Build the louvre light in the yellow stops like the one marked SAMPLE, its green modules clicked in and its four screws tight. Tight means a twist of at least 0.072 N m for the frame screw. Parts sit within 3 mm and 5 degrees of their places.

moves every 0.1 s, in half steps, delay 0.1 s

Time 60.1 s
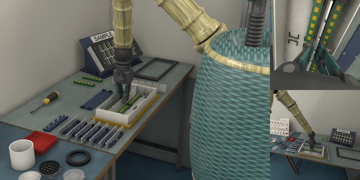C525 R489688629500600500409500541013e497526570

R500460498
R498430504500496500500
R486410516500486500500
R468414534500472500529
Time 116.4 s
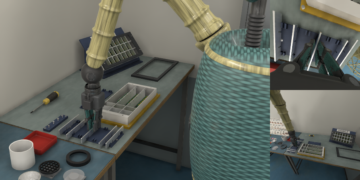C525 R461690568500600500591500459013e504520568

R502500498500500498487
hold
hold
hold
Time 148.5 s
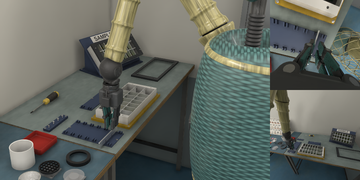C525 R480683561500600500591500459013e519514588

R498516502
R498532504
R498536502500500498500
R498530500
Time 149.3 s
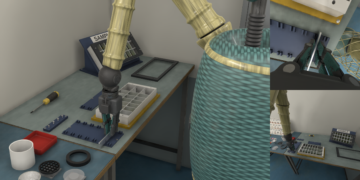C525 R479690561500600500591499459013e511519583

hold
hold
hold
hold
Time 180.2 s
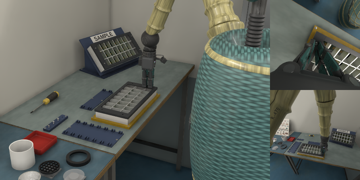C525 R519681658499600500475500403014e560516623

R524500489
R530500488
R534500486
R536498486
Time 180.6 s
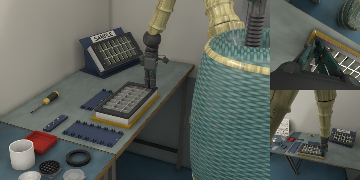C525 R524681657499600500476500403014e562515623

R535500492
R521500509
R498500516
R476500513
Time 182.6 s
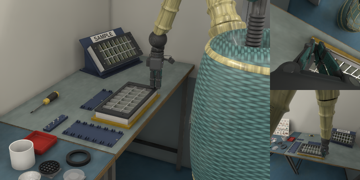C525 R529681657500600499475499403014e566515624

R466500512
R462502511
R462500511
R465500510
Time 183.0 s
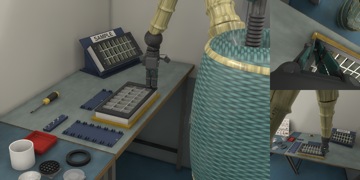C525 R523681659501600499475499403013e561516624

R467500504
R481500490
R502500482
R522500485
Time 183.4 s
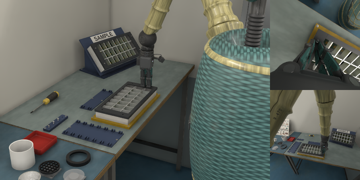C525 R518681659500600500476500403014e558516623

R534500486
R538500487
R538500485
R536500486
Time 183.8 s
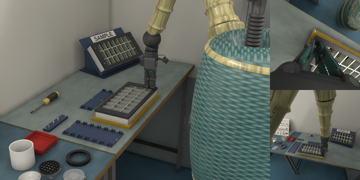C525 R525681657499600500476500403014e562514622

R525500491
R502500502
R475500509
R456500513
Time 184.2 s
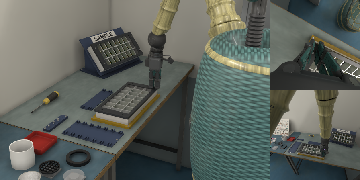C525 R527681657500600500475500403013e563515623

R462500513
R476500511
R485500510
R482500512
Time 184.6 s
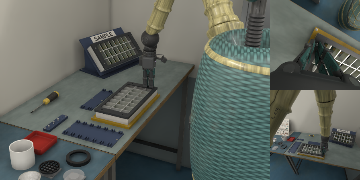C525 R520681659500600499475500403014e560516624

R487500506
R494500497502500500503
R505500491502500502500
R513498490501500506500
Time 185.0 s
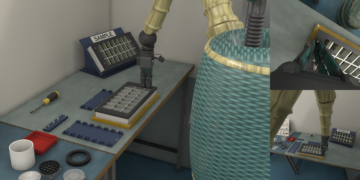C525 R517681660500600500475500403017e559516623

R515498494501500506500
hold
hold
hold
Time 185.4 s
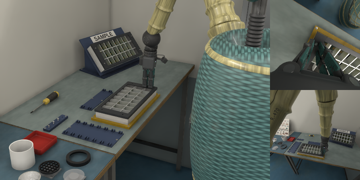C525 R520681659497600500475500403017e562516624

hold
R500502500
R500504502500504500483
R500504504500524500500
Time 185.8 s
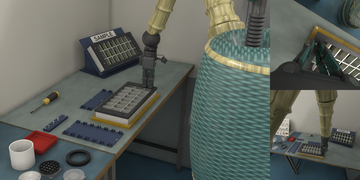C525 R520681659497600501474500403016e561516624

R503504506500550500500
R505502509502582500500
R509502511502606500500
R513502510500616500500
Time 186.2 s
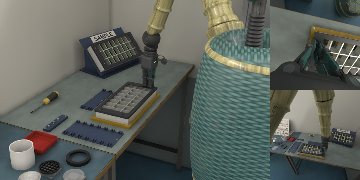C525 R520681661497600502433500426008e552515619

R515502506500616498500
R518502504502616496500
R518502500502618496500e429506459
R519502496500618496500e429510459
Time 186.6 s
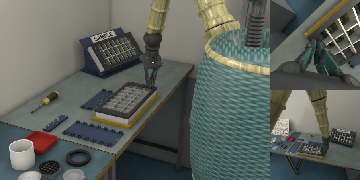C525 R524681662499600503401499516008e540515611

R517502494500618498500e419514452
R515500490500618496500e412520447
R514500488501616494500e406526444
R512500485500616496500e404532442
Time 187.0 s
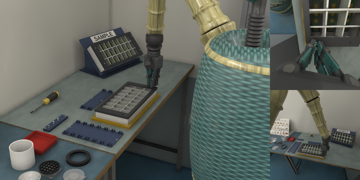C525 R526682660502600502442499581008e524518601

R508500485500614498500e406538442
R506500487500592496500e420538450
R503500490499562496510e442530465
R504498499498512498500e481510490
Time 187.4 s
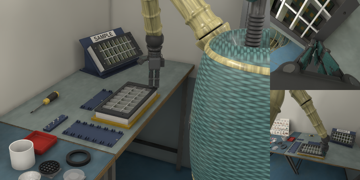C525 R527682657503600500512500599008e509524592

R505498505500462498500
R501498510500420498500
R497498512500394500500
R492498513500386500500
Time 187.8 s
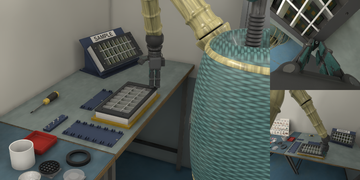C525 R527681659504600501475500597018e519520598

R493498511500386500500
R489498509500384500500
R487498506500384502500
R486500502500386502500
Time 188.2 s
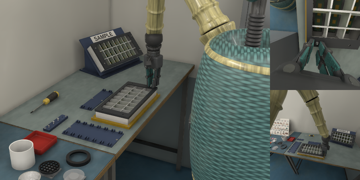C525 R525681661502600503409500541018e536515608

R484500500500386500500
R482500496500384500500
R485498494500384500500
R489500491500386500500
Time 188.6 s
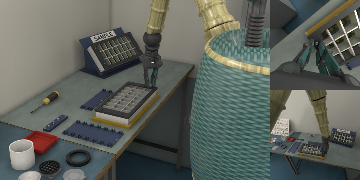C525 R521681661498600503416500445018e550514617

R489504489500390502500
R491504489500410502500
R497504492500440500482
R500504498500490500500
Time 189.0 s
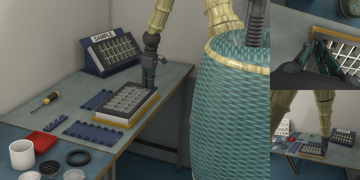C525 R520681659497600501466500406018e561516623

R501504504500540500500
R507502509500582500500
R511502511500608500500
R513502510502618498500
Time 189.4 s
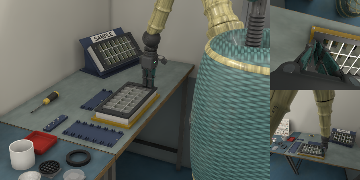C525 R520681661497600502434499425008e553515619

R515502506502620498500
R518502502500620498500
R518502500500620496500
R519502496500620496500
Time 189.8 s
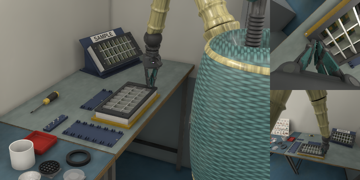C525 R523681662499600503400498504008e539515611

R517502492500618496500
R515500490500618496500e416520449
R514500488500620496500e410526445
R510500485500620496500e404532442
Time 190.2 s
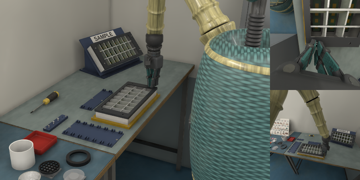C525 R526682660501600502440499580008e524518601

R506500485500616496500
R504500486500594496500
R501500490500568496500
R503500494500538498500
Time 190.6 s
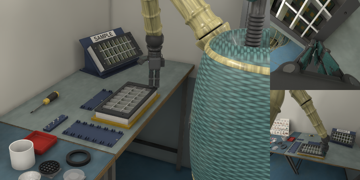C525 R527682657503600500512500599008e509525592

R502500498500516498500
hold
hold
R504498502500478498510
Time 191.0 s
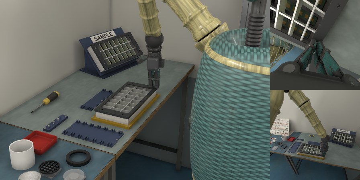C525 R527682657503600499522500597008e507525591

R503498506500448500500
R501496510500418500500
R498498514500396500500
R492498513500388500500
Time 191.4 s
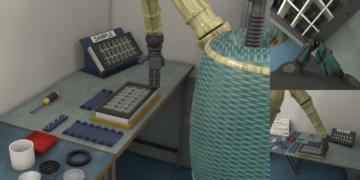C525 R527681659503600501474500597018e519520598

R491498511500386500500
R489498509500384500500
R487498506500384500500
R485500504500386500500
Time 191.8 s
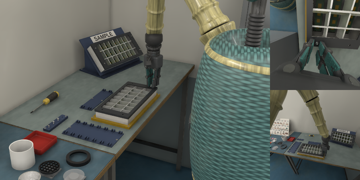C525 R525681661502600503409500541018e535515608

R484500500500386502500
R484500496500384502500
R487500494500384500500
R487502490500384500500
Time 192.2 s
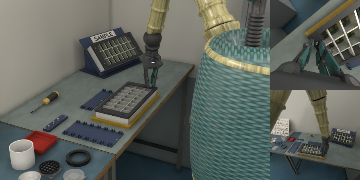C525 R522681661498600503411500455018e550514617

R487502488500390500500
R493502489500410502500
R497504492500440500482
R500504498500490500500
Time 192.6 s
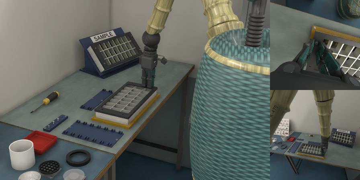C525 R520681659497600501466500406017e560516623

R501502504500540500500
R507502509500582500500
R511502511500608500500
R513502508500618500500
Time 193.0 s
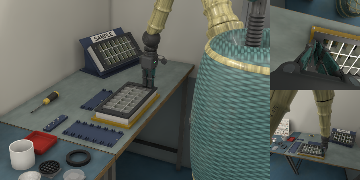C525 R520681661497600502434499425008e553515619

R515502506502620498500
R518502502502618496500
R518502498500618496500
R519502496500620498500
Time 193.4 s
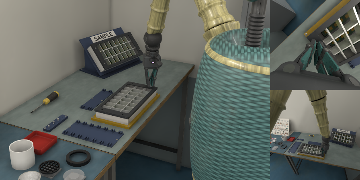C525 R523681662499600503400499504008e539515611

R517502492500620498500
R515500490500618496500
R512500485500618496500e412526445
R510500485500620496500
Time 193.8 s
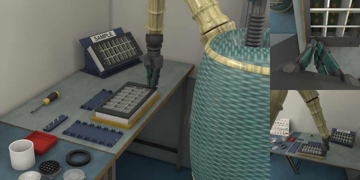C525 R526682660502600502440500580008e523519601

R506500485500616498500
R502500486500594498500
R501500490500568498500
R501500494500538498500
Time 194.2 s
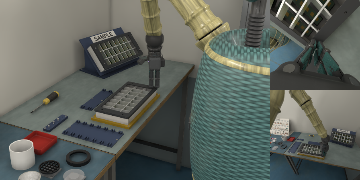C525 R527682657503600500512500599008e508525591

hold
hold
R500500500500502500512
hold
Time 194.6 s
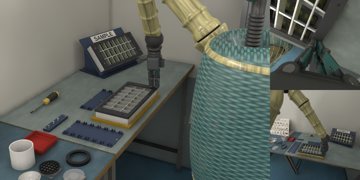C525 R527682657504600499523500597008e506526590

hold
hold
R498500498500498500500
R481484488500490500500
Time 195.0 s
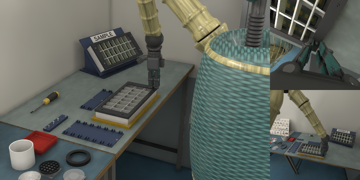C525 R527681657503600499522500597020e506526590

R459470475500480500500
R431472457500466500500
R410486443500452500500
R399496439500448500500
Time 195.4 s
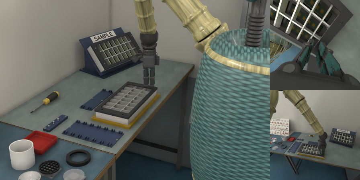C525 R515677650504600500502500600020e504522577

R397500439500446500500
R397498437500446500500
R395498435500446502500
R395500437500446502500
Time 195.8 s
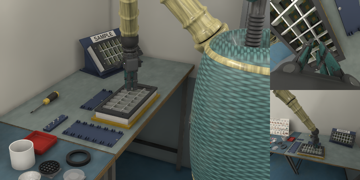C525 R493677636504600502462500592020e500522563

R397500439498446502500
R397500437498448502500
R395498439500446502500
R395498439500446502500
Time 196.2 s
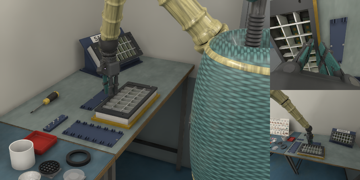C525 R469677622503600503428500569020e497523553

R395498437498446502500
R397500439498446502500
R397500439500448502500e482520470
R395500439500448502500e479522471
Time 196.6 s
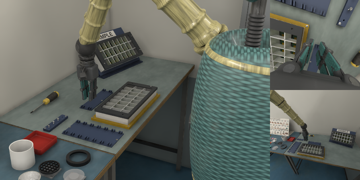C525 R446677608501600503406500534020e493527545

R397502437500448500500e480522483
R408514444500452502500e476526495
R423528454500460502500
R455536474500476502500
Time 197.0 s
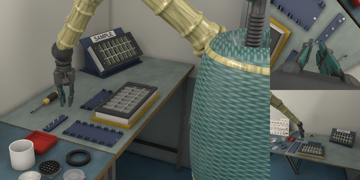C525 R425679594500600504400500496020e488533542

R485538492
R500522500
hold
hold
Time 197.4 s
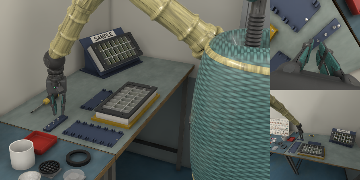C525 R421685592499600504401500489020e485537543

hold
hold
R498514500498500500500
R494528497
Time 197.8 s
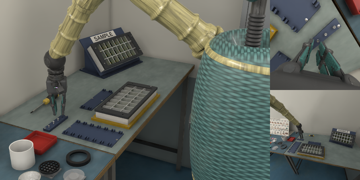C525 R421685592499600504401500490020e485537544

R492532497
R494526497500500498480
R498514498
hold
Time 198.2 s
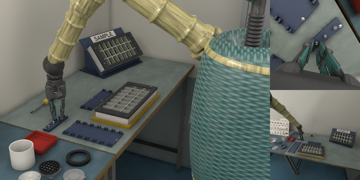C525 R420692591500600503401501489008e482541545

hold
R500496500
R500482500
R500462500
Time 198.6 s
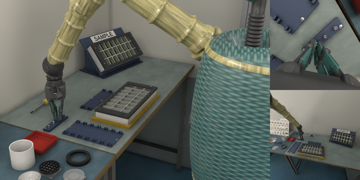C525 R419690592500600503401501490008e483540545

R502438500
R509426505500496500500
R536436533500478500500
R565458562500458500500
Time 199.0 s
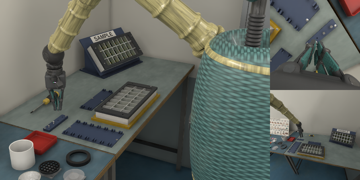C525 R425675597499600504402500478008e490531545

R581480581498448500500
R586494583498444500500
R587500581500444500500
R587500581502444498500
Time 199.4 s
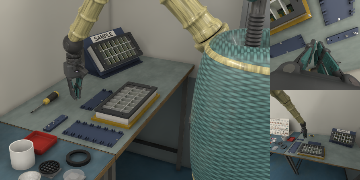C525 R441674613497600502417499444008e503521570

R586500583502444498500
R584500583500444500500
R586500583500444500500
R586500583500444500500
